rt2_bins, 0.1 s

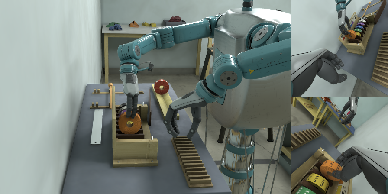R 487 167 159, 7 1 -100, 0 100 0, 19, tips 15 28 124, 24 62 126, 6 63 125. L 350 424 204, 0 0 -100, -88 48 0, 24, tips 15 -27 124, 24 -66 125, 6 -67 126. Base. Camera 531 1236 601, -8 -94 -34, -100 8 3

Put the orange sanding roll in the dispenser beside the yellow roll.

0 128 128 121 128 128 128 244 128 128 128 128 128 128 128 128 128 128 128 128 128 128 128 191 128 128 128 128 128 128 128 128 128 128 128 128
